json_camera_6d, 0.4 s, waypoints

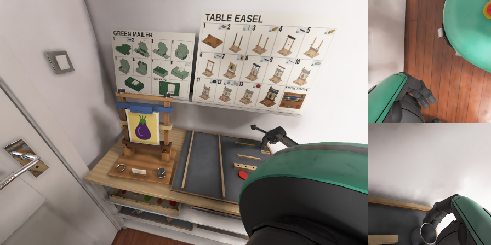R 514 142 792, 5 76 65, 65 -52 56, 30, tips 15 23 124, 24 67 126, 7 68 125, -10 40 61, -21 39 55. L -319 964 272, 23 97 -12, 54 -23 -81, 25, tips 15 -27 124, 21 -67 126, 4 -66 125, -12 -68 122, -27 -70 109. Base. Head -36 31. Camera 1360, 5 -82 -57
{"right": {"position": [0.514, 0.142, 0.792], "rotation": [-0.761, -0.391, 0.517, 0.646, -0.522, 0.557], "gripper": 0.030, "thumb": [0.015, 0.023, 0.124], "index": [0.024, 0.067, 0.126], "middle": [0.007, 0.068, 0.125], "ring": [-0.010, 0.040, 0.061], "little": [-0.021, 0.039, 0.055]}, "left": {"position": [-0.319, 0.964, 0.272], "rotation": [0.812, -0.127, 0.570, 0.535, -0.226, -0.814], "gripper": 0.025, "thumb": [0.015, -0.027, 0.124], "index": [0.021, -0.067, 0.126], "middle": [0.004, -0.066, 0.125], "ring": [-0.012, -0.068, 0.122], "little": [-0.027, -0.070, 0.109]}, "base": [0.000, 0.000, 0.000], "head": [-0.627, 0.542]}

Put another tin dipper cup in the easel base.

{"right": {"position": [0.513, 0.135, 0.788], "rotation": [-0.767, -0.386, 0.513, 0.639, -0.534, 0.553], "gripper": 0.015, "thumb": [0.016, 0.031, 0.123], "index": [0.023, 0.061, 0.124], "middle": [0.007, 0.065, 0.124], "ring": [-0.010, 0.041, 0.058], "little": [-0.021, 0.040, 0.052]}, "left": {"position": [-0.319, 0.964, 0.272], "rotation": [0.812, -0.126, 0.569, 0.536, -0.223, -0.814], "gripper": 0.025, "thumb": [0.015, -0.026, 0.124], "index": [0.021, -0.067, 0.125], "middle": [0.004, -0.066, 0.125], "ring": [-0.012, -0.068, 0.122], "little": [-0.027, -0.070, 0.109]}, "base": [0.000, 0.000, 0.000], "head": [-0.625, 0.542]}
